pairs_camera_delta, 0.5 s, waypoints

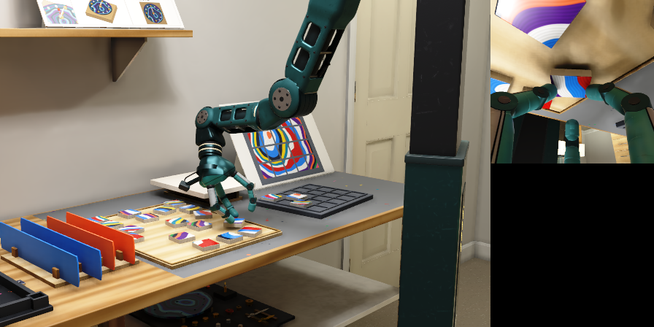R -21 124 1617, 46 88 11, 56 -38 74, 46, tips 0 -30 153, 24 14 153, -32 19 152. Base. Camera 479, 0 -98 -19

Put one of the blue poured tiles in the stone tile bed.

position x=+43 y=-82 z=+85 rotation rx=+22.8 ry=-5.4 rz=-20.0 grip=-15 thumb thumb_x=+0 thumb_y=+8 thumb_z=-3 index index_x=-12 index_y=-6 index_z=-4 middle middle_x=-1 middle_y=+0 middle_z=+0 | base forward=+0 left=+0 turn_left=+0.0
